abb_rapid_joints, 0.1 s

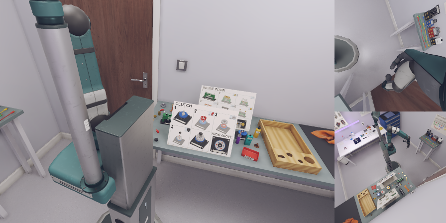R joints 28 -1 129 41 -60, 356 -184 343, -38 -39 -84, 77 37 -52, 10, tips 17 28 105, 18 63 105, 6 44 73. Torso joints 766. Base. Camera -390 435 859, 27 -79 -55, -93 -36 6
MoveAbsJ [28.4,-0.7,128.9,41.5,-60.1], vmax, fine, tool0;
g_MoveTo 10.3;
Set_thumb [17.2,28.2,104.7];
Set_index [18.1,63.3,105.3];
Set_middle [6.0,43.6,72.6];
Set_torso [765.8];
Set_base [0.0,0.0,0.0];

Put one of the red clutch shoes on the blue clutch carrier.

MoveAbsJ [35.2,2.4,130.0,41.2,-69.9], vmax, fine, tool0;
g_MoveTo 16.6;
Set_thumb [16.9,24.1,106.6];
Set_index [17.1,69.6,107.2];
Set_middle [6.4,43.5,74.4];
Set_base [-0.2,0.0,0.0];
